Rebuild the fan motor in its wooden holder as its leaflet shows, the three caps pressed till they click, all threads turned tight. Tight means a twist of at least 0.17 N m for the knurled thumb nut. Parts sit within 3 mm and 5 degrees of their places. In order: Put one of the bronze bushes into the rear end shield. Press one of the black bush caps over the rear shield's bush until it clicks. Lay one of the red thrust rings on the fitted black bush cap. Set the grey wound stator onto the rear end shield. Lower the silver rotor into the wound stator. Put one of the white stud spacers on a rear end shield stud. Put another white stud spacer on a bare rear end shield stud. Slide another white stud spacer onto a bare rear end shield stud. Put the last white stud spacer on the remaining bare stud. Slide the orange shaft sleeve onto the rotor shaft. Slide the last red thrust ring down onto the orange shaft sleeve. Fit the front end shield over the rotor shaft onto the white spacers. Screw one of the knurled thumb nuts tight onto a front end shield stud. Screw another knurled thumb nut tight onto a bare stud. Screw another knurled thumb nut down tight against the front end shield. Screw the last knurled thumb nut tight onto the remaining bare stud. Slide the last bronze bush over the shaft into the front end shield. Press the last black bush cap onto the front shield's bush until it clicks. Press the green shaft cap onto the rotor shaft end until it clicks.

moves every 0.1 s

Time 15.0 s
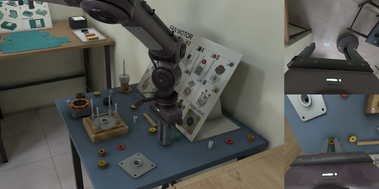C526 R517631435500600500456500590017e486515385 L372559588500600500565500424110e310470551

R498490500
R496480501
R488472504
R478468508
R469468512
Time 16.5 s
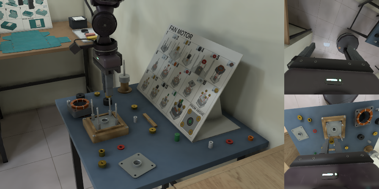C526 R474600454500600500456500590017e486507386 L372559588500600500565500424110e310469551

R487529505
R491537503e505512517
R495538501e504513514
R498530500e503510510
R499520499
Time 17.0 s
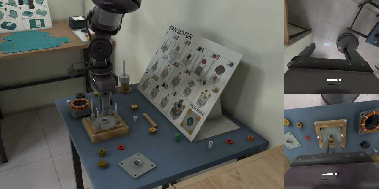C526 R470618456500600500456500590017e489513394 L372559589500600500565500424110e310469551

R500510499
hold
R499499499
hold
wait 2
R500499499
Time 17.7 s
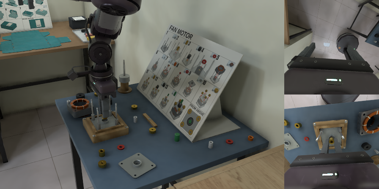C526 R470620456500600500456500590017e489514394 L372559588500600500565500424110e310469551

R501499499
hold
hold
hold
R499503498
R498506497
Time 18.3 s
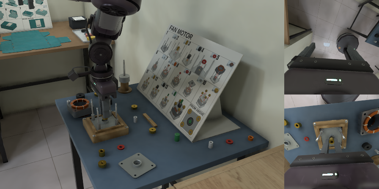C526 R470621456500600500456500590017e489514394 L372559588500600500565500424110e310469551

R498506497
R499504498
R500502499
R500501499
hold
hold
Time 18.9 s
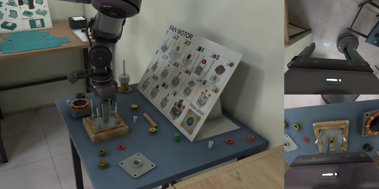C526 R470623455500600500456500590017e489515394 L372559589500600500565500424110e310469551

R500502499
R500504499501500500513
R500503499
hold
hold
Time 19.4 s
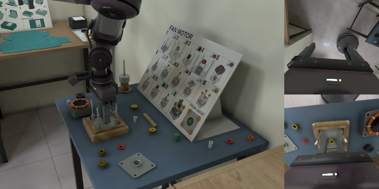C526 R470624455500600501456500590030e489515394 L372559588500600500565500424110e310469551

hold
hold
R499489499
R499478500
R499468502
R499462505
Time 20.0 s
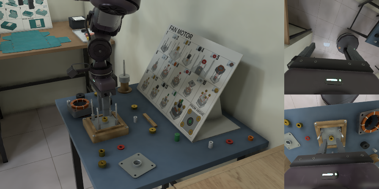C526 R470618456500600501456499590030e488512392 L372559588500600500565500424110e310469551

R499464512
R498471518
R498482526e505490531
R498493532
R498504536
